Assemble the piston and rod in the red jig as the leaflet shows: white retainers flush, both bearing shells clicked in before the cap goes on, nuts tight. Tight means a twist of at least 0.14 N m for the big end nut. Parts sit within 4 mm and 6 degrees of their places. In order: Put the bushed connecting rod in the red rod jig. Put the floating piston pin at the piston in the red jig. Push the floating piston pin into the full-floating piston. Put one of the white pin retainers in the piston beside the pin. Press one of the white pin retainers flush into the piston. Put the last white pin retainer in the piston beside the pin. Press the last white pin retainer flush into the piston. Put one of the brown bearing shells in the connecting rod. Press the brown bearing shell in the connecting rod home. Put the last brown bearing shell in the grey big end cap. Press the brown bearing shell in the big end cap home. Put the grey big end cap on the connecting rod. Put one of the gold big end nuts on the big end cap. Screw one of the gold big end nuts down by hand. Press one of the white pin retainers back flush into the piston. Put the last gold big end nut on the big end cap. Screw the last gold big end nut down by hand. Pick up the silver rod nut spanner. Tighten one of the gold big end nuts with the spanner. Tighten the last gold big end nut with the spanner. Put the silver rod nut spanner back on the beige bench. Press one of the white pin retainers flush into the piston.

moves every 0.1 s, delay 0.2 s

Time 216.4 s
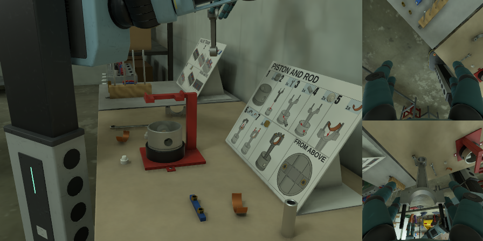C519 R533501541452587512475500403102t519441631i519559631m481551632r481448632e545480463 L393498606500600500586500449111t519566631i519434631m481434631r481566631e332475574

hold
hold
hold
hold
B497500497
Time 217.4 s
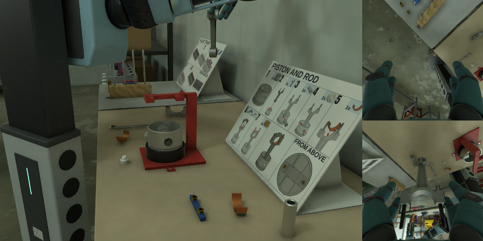C519 R532501531452587514471499404102t519441631i519559631m481551633r481448632e538480447 L396499603500600499583500445111t519566631i519434631m481434631r481566631e332476572

B437507436
B435507433
B436508434
B440507438
B447506445
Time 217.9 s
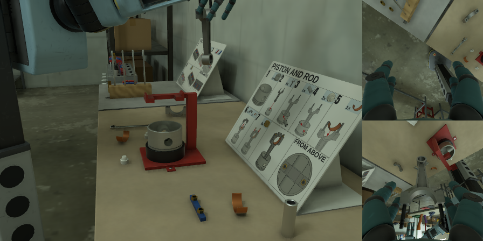C519 R521501485456587524453500412102t519441631i519559631m481551632r481448632e514480407 L402498582500600500571500429111t519566631i519434631m481434631r481566631e334476566

B456504455
B468503467
B482501481
hold
hold
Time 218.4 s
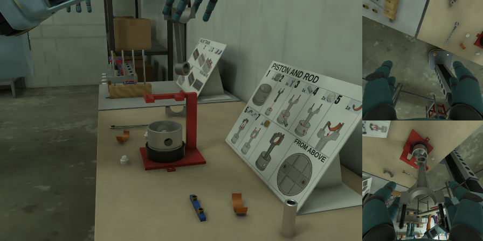C519 R503500446462587531437501422102t519441631i519559631m481551632r481448632e483480372 L404498564500600500557500418111t519566631i519434631m481434631r481566631e335475561

hold
hold
hold
hold
hold
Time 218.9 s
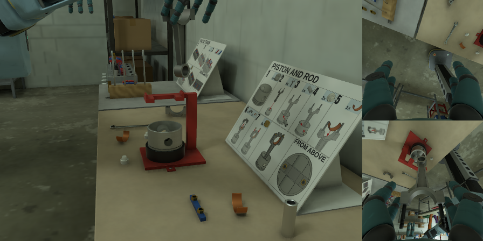C519 R503501445461587531437500423102t519441631i519559631m481551633r481448632e481480370 L406498564499600500556500417111t519566631i519434631m481434631r481566631e335475560

hold
hold
hold
hold
hold
